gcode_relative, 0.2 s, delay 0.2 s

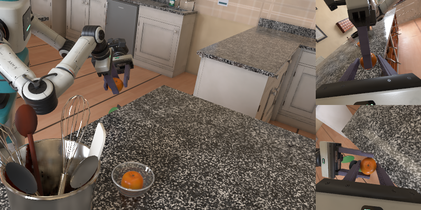R 493 -167 1035, 41 31 -86, -14 -91 -40, 58. L 491 -167 1036, -17 -93 -32, -90 28 -33, 71. Camera 323 -1287 1527, 27 85 -44, 96 -24 14

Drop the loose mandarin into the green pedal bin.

T1 G91 G1 X0.0 Y0.0 Z0.0 A0.0 B0.0 C0.0 S55.5
T2 G91 G1 X0.0 Y0.0 Z0.0 A0.0 B0.0 C0.0 S65.0
